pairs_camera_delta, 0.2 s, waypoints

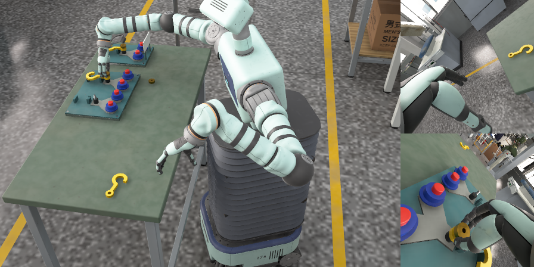R -426 -274 2070, 2 75 66, -23 65 -72, 23, tips 12 21 104, 18 58 105, 3 56 105. L -66 93 1308, 2 75 66, 98 -16 15, 81, tips 13 10 103, 18 -89 104, 3 -89 105. Base. Camera 2022, -2 -75 -66

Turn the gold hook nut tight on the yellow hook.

R: position x=+0 y=+0 z=+0 rotation rx=+0.5 ry=+17.2 rz=+15.2 grip=-15 thumb thumb_x=+1 thumb_y=+9 thumb_z=-2 index index_x=-1 index_y=-5 index_z=-1 middle middle_x=+0 middle_y=-2 middle_z=+0 | L: position x=+0 y=-1 z=+0 rotation rx=+0.0 ry=-0.1 rz=+0.0 | base forward=+0 left=+0 turn_left=+0.0
